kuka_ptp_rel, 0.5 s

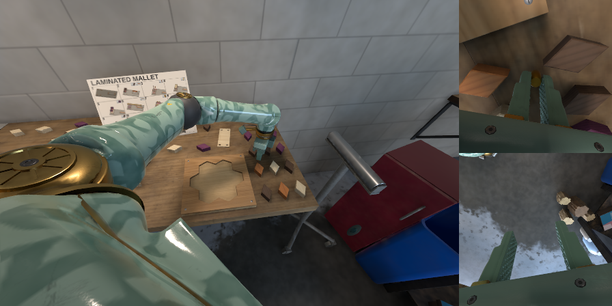R joints 117 84 -120 118 -122 97 -86, 372 -416 147, 0 0 -100, 100 0 0, 48. L joints 80 35 -92 65 108 -89 -14, 571 282 28, 0 1 -100, 95 32 0, 13. Torso joints 356. Base. Camera 120 54 553, 52 46 -72, 67 -75 0

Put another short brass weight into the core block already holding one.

R: PTP_REL {A1 -0.05, A2 -0.04, A3 -0.03, A4 0.08, A5 -0.03, A6 -0.06, A7 0.15}
L: PTP_REL {A1 7.20, A2 5.58, A3 -1.30, A4 6.98, A5 6.28, A6 -6.35, A7 11.15}
L: GRIP(0.0)
